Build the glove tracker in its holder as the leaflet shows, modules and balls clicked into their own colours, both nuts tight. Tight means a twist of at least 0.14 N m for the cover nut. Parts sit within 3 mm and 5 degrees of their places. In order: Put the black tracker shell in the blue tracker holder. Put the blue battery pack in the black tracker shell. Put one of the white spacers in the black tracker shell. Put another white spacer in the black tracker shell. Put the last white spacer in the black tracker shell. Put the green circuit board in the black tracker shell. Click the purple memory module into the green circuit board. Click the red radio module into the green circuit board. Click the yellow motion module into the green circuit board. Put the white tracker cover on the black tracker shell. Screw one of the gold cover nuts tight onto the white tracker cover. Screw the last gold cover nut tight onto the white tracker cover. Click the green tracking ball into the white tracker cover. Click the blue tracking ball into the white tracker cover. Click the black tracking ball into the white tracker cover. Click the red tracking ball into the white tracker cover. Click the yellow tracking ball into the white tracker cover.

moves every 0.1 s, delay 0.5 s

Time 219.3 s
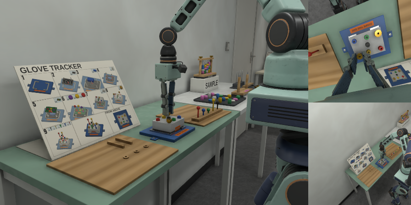C513 R514564494501600499432499426020e571428485

R499500501500560500500
R499500502501560500500
R499500502501559500500
R499500502500559500500
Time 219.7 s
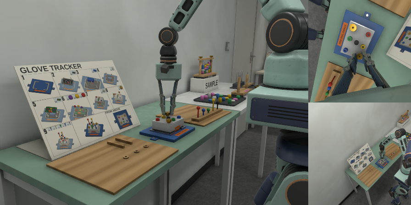C513 R513564494500600499400500505020e566424478

R499500503500559500500
R500500503500558499500
R500501503501559499500e483500481
R501501502501559500500
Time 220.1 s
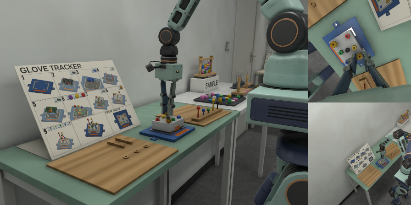C513 R513564495498600499442500582020e560422471

R501501502501560500500
R501501502500560500500
R502501501500560499500
R502501501500559499500
